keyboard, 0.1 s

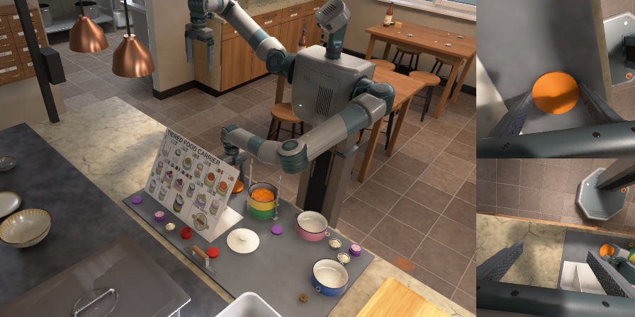R -147 644 1601, 0 100 0, 72 0 -69, 128. L 24 1075 1277, 7 99 -10, 79 0 61, 91. Base. Camera 1102, 3 59 81, 100 -4 0

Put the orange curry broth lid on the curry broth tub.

L> d3 r14 x4
